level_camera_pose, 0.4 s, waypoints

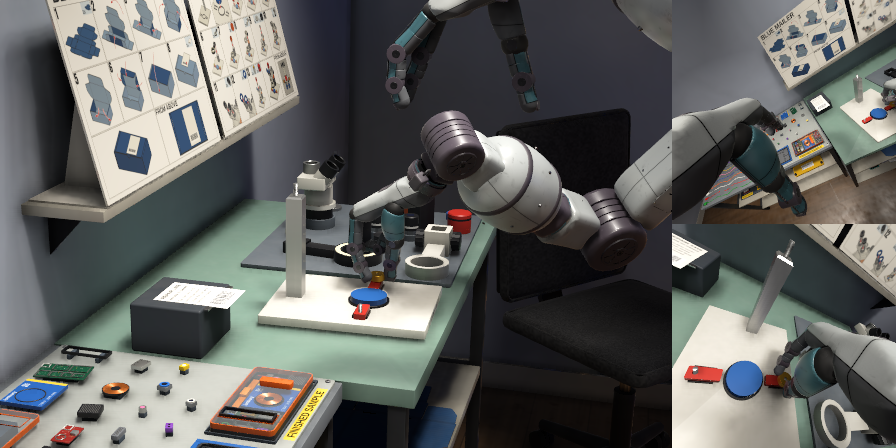R 77 615 1729, 0 100 -1, -82 1 57, 0, tips 6 45 154, 36 71 154, 9 55 93. L 152 236 1269, 0 100 0, 98 0 -22, 119, tips 22 14 152, 30 -130 154, 6 -130 154. Base. Camera 662, 0 30 96, 100 -1 0
R519654682500600499418501557000t500500500i500500500m500500500 L538559567500600500598500478119t500500500i500500500m500500500 B500500500

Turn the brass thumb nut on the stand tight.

Rt514505498i492501499
